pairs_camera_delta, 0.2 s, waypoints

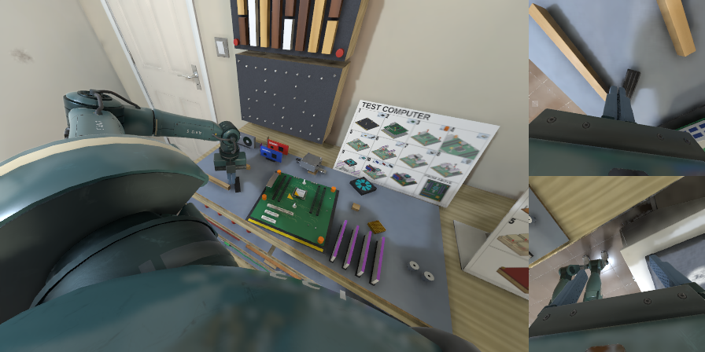R 503 322 139, 0 71 70, 69 50 -51, 110. L -129 17 699, -7 73 68, 98 -8 18, 2. Base. Head 46 44. Camera 544, 0 -71 -70

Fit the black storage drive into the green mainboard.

R: position x=+0 y=+1 z=+0 | L: position x=+5 y=-11 z=-11 rotation rx=+0.5 ry=+0.7 rz=-0.7 grip=+4 | base forward=+0 left=+0 turn_left=+0.0 | head pan=-0.1 tilt=+0.0
